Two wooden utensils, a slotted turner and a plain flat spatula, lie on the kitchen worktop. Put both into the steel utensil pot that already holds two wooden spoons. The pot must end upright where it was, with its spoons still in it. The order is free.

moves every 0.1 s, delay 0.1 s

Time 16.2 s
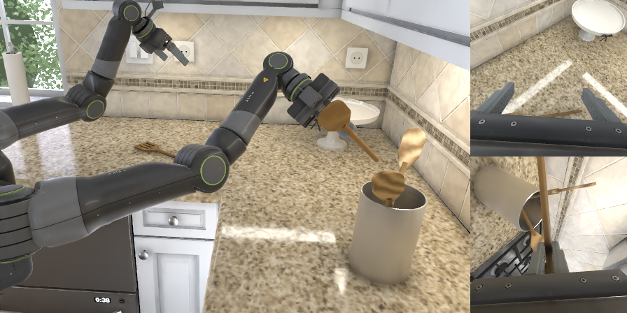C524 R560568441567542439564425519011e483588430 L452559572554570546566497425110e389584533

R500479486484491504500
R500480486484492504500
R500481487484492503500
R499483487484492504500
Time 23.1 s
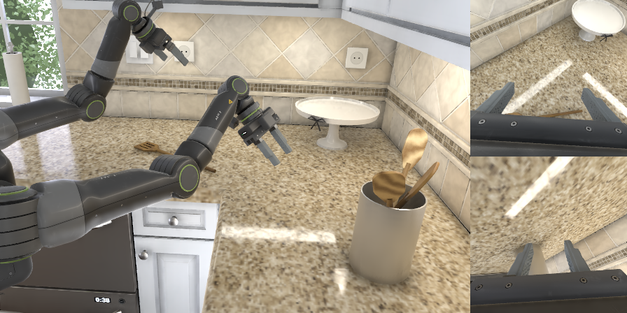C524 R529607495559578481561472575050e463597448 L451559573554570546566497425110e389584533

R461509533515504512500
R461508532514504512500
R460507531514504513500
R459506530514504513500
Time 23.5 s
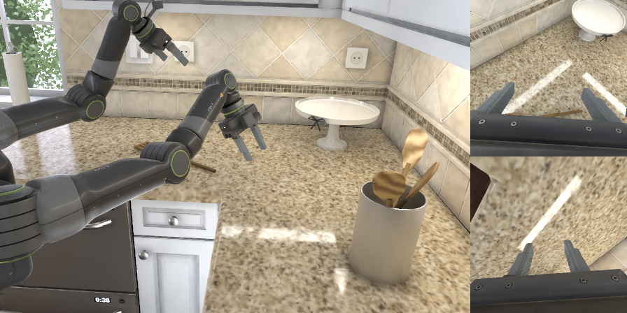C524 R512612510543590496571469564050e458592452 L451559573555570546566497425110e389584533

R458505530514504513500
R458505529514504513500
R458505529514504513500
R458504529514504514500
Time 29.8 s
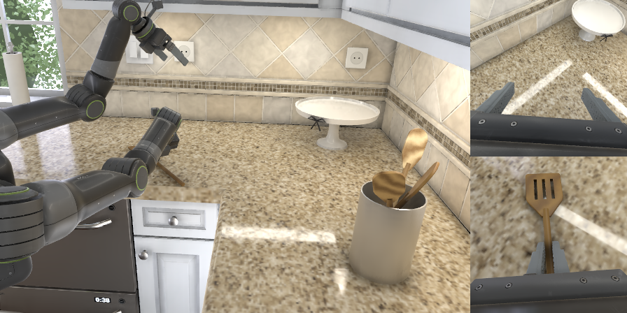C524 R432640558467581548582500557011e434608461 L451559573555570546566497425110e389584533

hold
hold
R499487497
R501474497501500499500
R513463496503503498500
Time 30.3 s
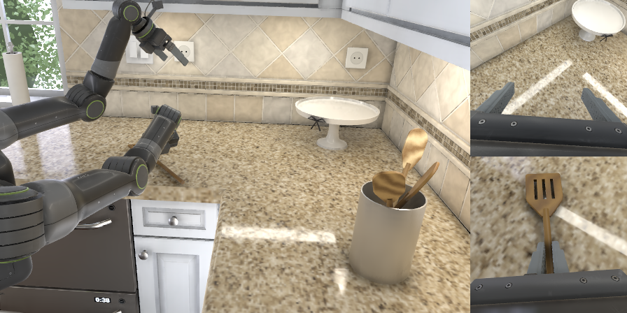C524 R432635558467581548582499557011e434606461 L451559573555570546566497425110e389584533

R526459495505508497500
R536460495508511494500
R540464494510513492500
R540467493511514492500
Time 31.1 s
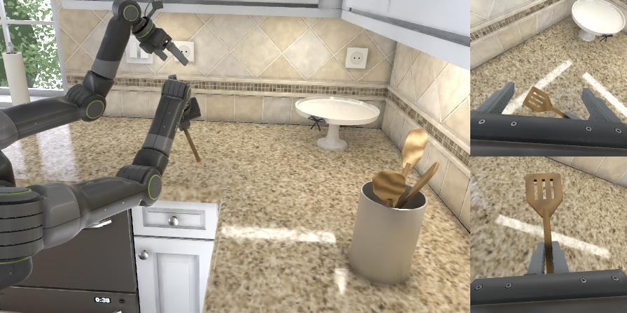C524 R463606553506568574594470519011e443613456 L451559573555570546566497425110e389584533

R532477486510514490500
R532477484510514490500
R532477483510514491500
R531478482510514491500
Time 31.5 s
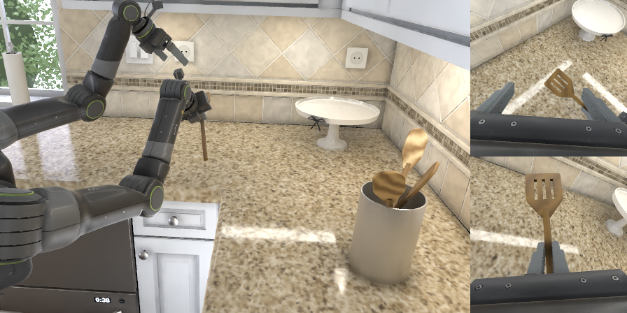C524 R478596547531553579590456494011e445618454 L451559573555570546566497425110e389584533

R530478481510514490500
R529478479510514490500
R529479478510514491500
R528479477510514491500
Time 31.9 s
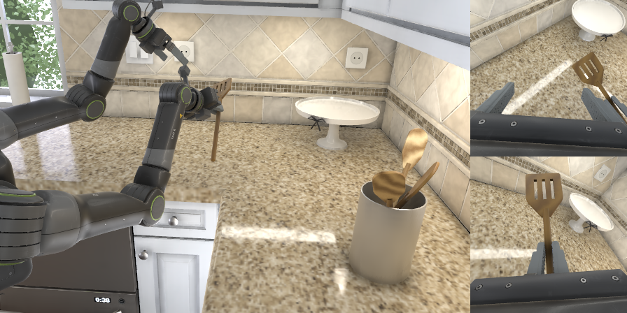C524 R493586538556533576577447466011e445623452 L451559573555570546566497425110e389584533

R528478476510514490500
R527478475510514490500
R526480474509515490500
R525480472509515490500
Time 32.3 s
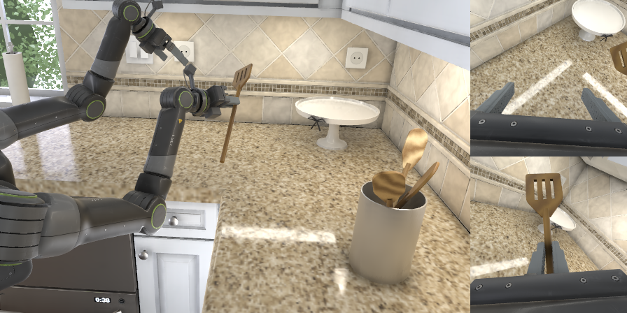C524 R503578529573516566562443445011e446626449 L451559573555570546566497425110e389584533

R525480471510514490500
R525480470510514490500
R525481470509514490500
R523481469509514490500
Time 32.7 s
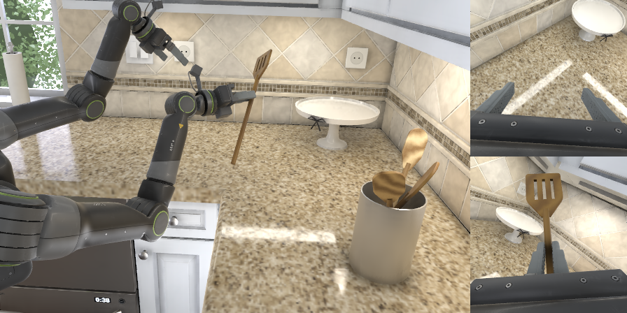C524 R515570517586495550540445426011e448629447 L451559573555570546566497425110e389584533

R522480467510514490500
R521480466510514490500
R521481465509514490500
R520482464509514490500
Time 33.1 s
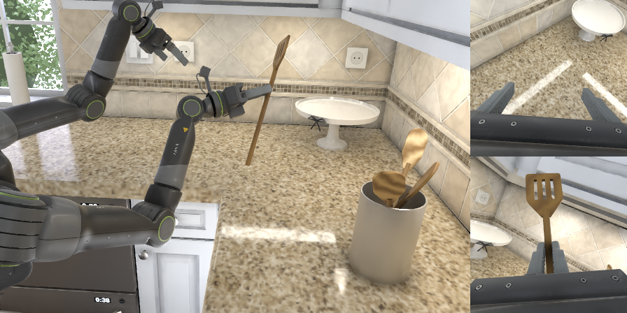C524 R525562503593476529515453413011e453630443 L451559573555570546566497425110e389584533

R519483463510514490500
R519484462510513490500
R518484462509513489500
R517484461509513489500
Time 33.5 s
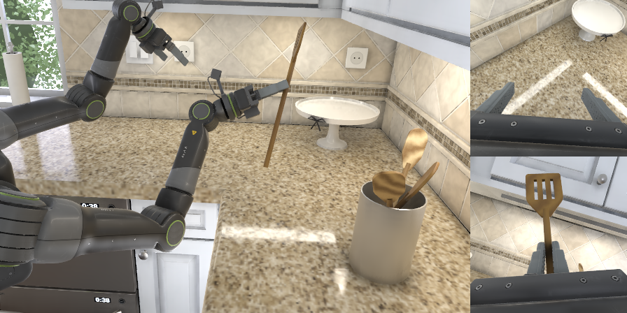C524 R534555487591459505490466407011e460630439 L452559573555570546566497425110e389584533

R517485461509513489500
R516485461509513489500
R515486460509513489500
R514487459509513489500
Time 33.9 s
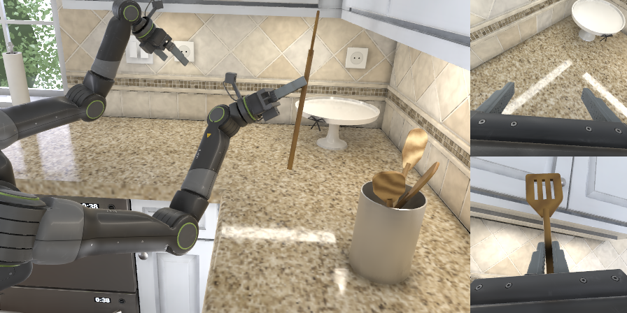C524 R541549471581445481467482407011e468627434 L452559572555570546566497425110e389584533

R514489458509513488500
R513490458509513488500
R513491457509512488500
R512492456509512488500
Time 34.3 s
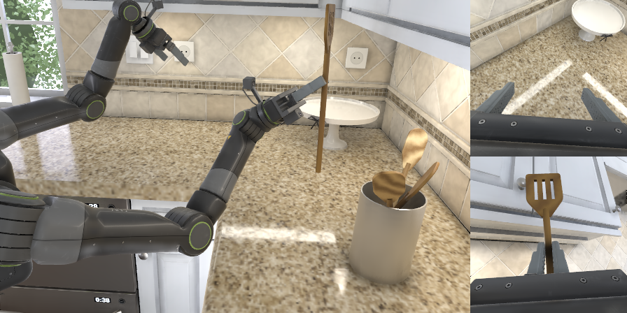C524 R548544453564436459448503415011e476622427 L452559572555570546566497425110e389584533

R511493455509512488500
R511493455509512487500
R511494456509511488500
R509495463507509490500
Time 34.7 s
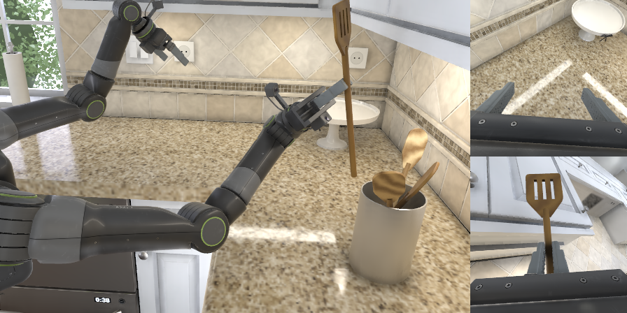C524 R554542433543432440436525427011e484613420 L452559572555570546566497425110e389584533

R505497473505506493500
R501498486503503497500
hold
R498499499500500500500
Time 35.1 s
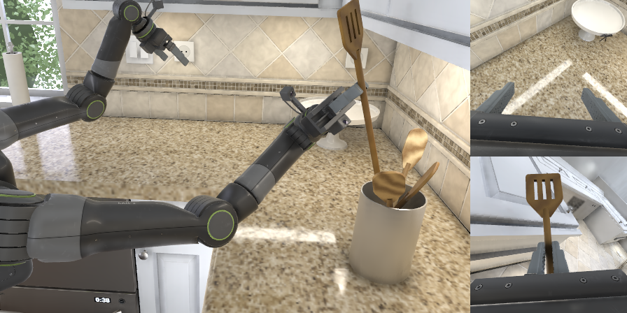C524 R556541426535433434434532432011e487609418 L452559572554570546566497425110e389584533

R498499499
hold
hold
R498499500
R497499501
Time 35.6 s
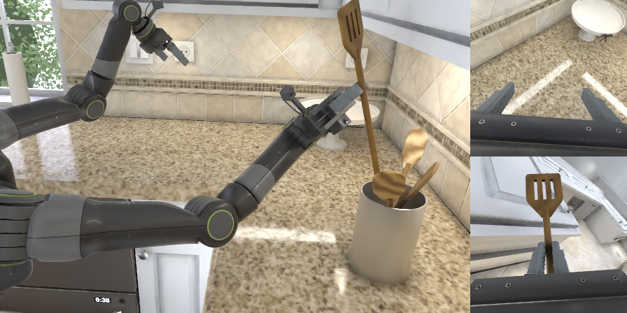C524 R556541426535433435434532432011e487609418 L452559572554570546566497425110e389584533

R497499501
hold
hold
R501511500500500501500
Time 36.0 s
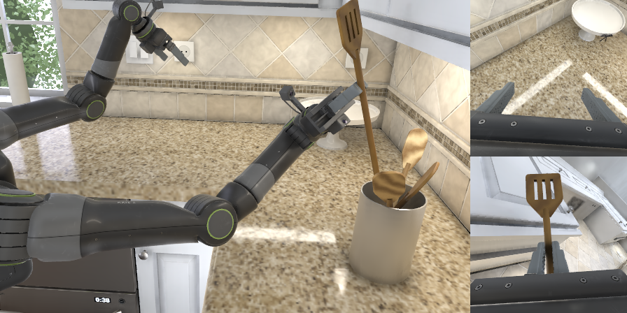C524 R556541427535433435434532432011e487609419 L452559572554570546566497425110e389584533

R505524500500499502500
R508536500501498504500
R510542500501498504500
R510545501501498504500
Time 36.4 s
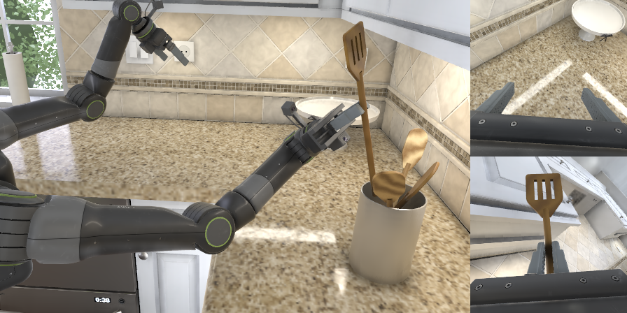C524 R560556428539435435434530431011e485615418 L452559572554570546566497425110e389584533

R510545500501498505500
R510545500502498505500
R510544500502498504500
R509536500501498504500
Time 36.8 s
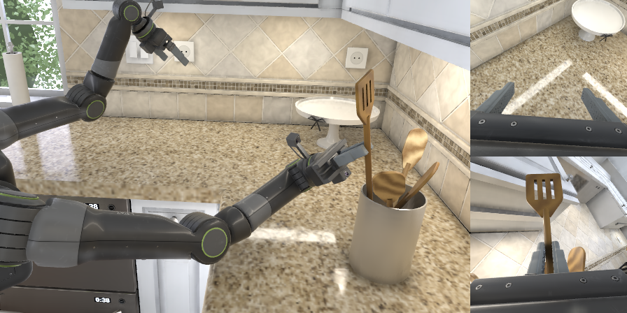C524 R565577428545439435434526429011e483620418 L452559572554570546566497425110e389584533

R507528500
R503520499501499502500
R501513499501499502500
R499507498
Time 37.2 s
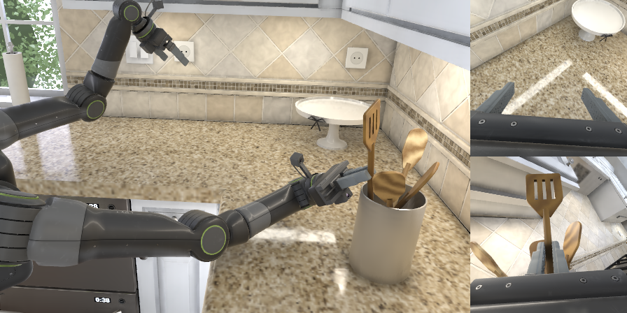C524 R569587429549441435435525428011e483619420 L452559572554570546566497425110e389584533

hold
hold
R497498499
hold
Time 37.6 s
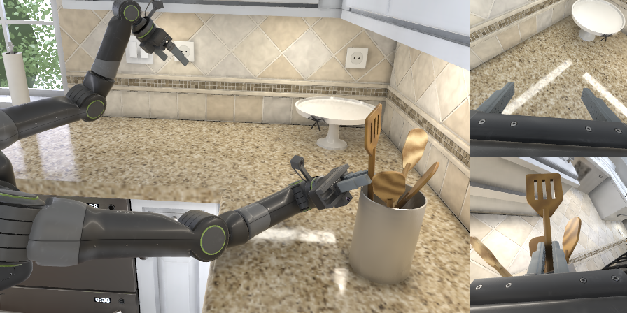C524 R569588429549442435435524428011e483619420 L452559572554570546566497425110e389584533

hold
hold
hold
R496498497
R495498497
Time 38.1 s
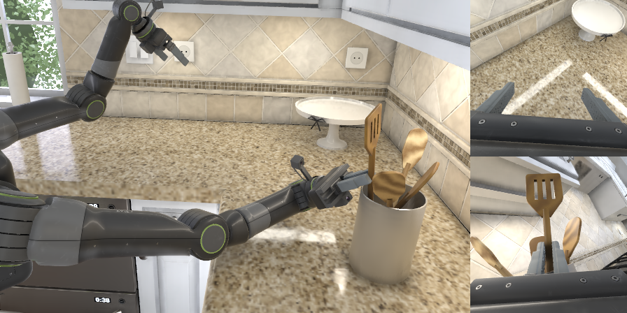C524 R569588429549442435435524428011e483619420 L452559572554570546566497425110e389584533

hold
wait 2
R497498499500500500523
hold
R497498498
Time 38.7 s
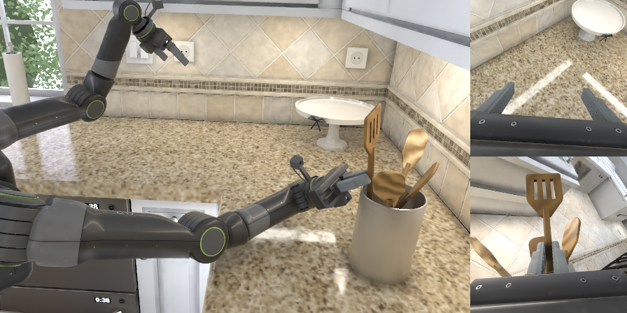C524 R568588429549442435435524428011e482620419 L452559572554570546566497425110e389584533

hold
hold
hold
hold
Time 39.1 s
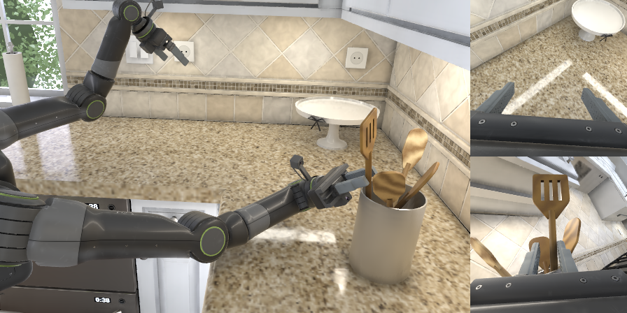C524 R568587429549442435435524428034e482620419 L452559572554570546566497425110e389584533

hold
R494498503
R488497510
R480496520
